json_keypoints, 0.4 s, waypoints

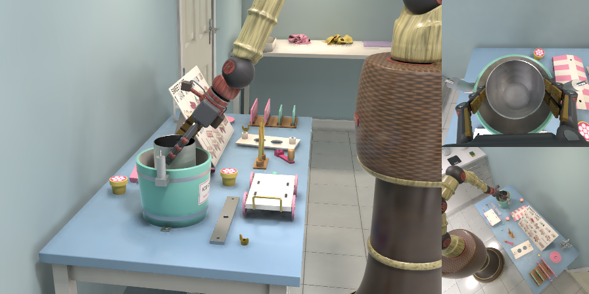R 733 282 178, 62 -5 -78, -7 -100 0, 109. Base. Camera 543 1639 662, 4 -94 -33, -100 -5 0
{"arm": {"points": [658.8, 287.3, 272.2, 737.5, 346.2, 177.8, 728.4, 217.3, 178.2]}, "base": [0.0, 0.0, 0.000]}

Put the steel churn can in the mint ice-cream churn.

{"arm": {"points": [659.1, 287.9, 247.4, 737.5, 342.1, 153.1, 729.2, 222.9, 153.4]}, "base": [0.0, -0.1, 0.000]}
